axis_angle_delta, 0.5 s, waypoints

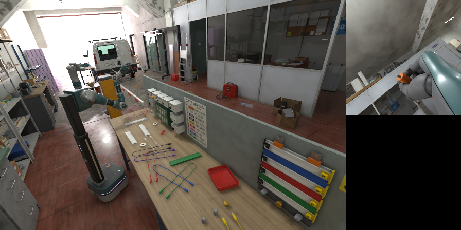R 553 -265 1516, 94 -12 32, -27 -82 51, 0, tips 11 44 122, 17 50 124, 7 45 63, -10 43 56, -22 42 51. Base. Camera -813 -1711 1763, 74 51 -44, 52 -85 -11

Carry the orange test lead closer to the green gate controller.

position: -3.3 2.6 -6.7; rotation: -0.31 -0.26 0.91 36.1; thumb: 1.4 1.8 -0.8; index: 0.3 -1.4 -0.6; middle: 0.0 0.0 0.1; ring: -0.1 -0.1 0.0; little: 0.0 0.0 0.1
base: 0.0 0.0 0.0
